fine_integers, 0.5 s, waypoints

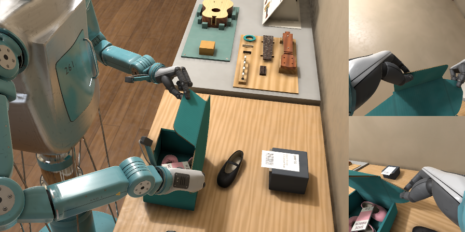R 477 -174 978, 0 68 -73, 100 -1 -1, 0, tips 15 37 125, 17 50 125, 6 43 66. L 418 60 1064, 57 -71 -41, -59 0 -81, 0, tips 17 -42 123, 17 -55 126, 7 -45 64. Base. Camera 580 -946 1801, -15 77 -62, 98 19 0
47693,-17408,97762,-17933,-17664,-7000,0,1534,3715,12489,1688,4965,12496,636,4348,6633,41809,5956,106427,-13886,21389,-16420,0,1666,-4243,12333,1677,-5512,12571,650,-4461,6427,0,0,0

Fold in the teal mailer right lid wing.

46759,-17283,97782,-19123,-16664,-7359,0,1714,5113,12031,1808,4159,12197,636,4448,6283,41003,5906,101445,-8805,18598,-17477,37,1643,-5017,12071,1852,-4214,12103,649,-4473,6248,-8,-7,1
